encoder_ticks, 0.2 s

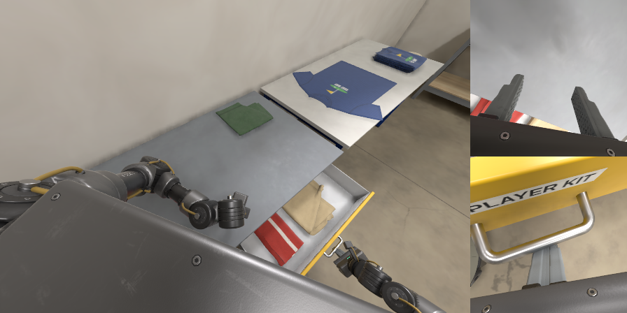R joints 8 52 -67 86 0 -21 25, 367 -375 685, 47 17 -87, 74 -61 28, 0. L joints 38 24 -104 126 35 -102 157, 339 84 890, 42 -1 -91, 91 -1 42, 62. Torso joints 867. Base. Head 20 54. Camera 119 24 1553, 55 20 -81, 34 -94 0
2139,2644,1281,3028,2045,1804,2328,0,2476,2316,870,3482,2449,886,3836,62,867,0,0,2048,2276,2666

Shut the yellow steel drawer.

2157,2616,1285,3033,2029,1772,2328,0,2476,2317,870,3482,2449,887,3836,62,867,0,0,2048,2274,2666
